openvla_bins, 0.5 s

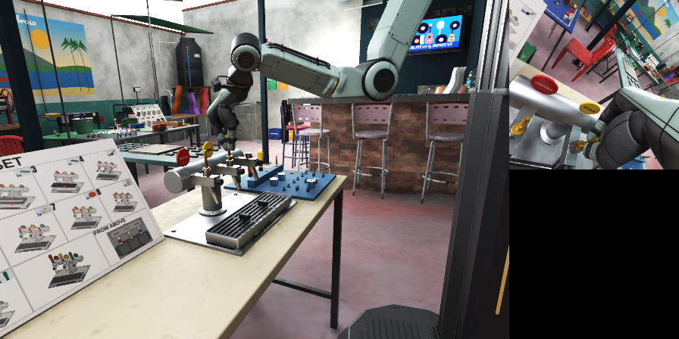R -76 -72 851, 18 93 33, -67 -14 73, 0, tips 20 43 148, 22 65 151, 8 54 76, -14 52 67. Base. Camera 1149, -4 -97 -25

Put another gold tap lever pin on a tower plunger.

129 135 129 128 128 128 0 128 128 128 128 128 128 128 128 128 128 128 128 128 128 128
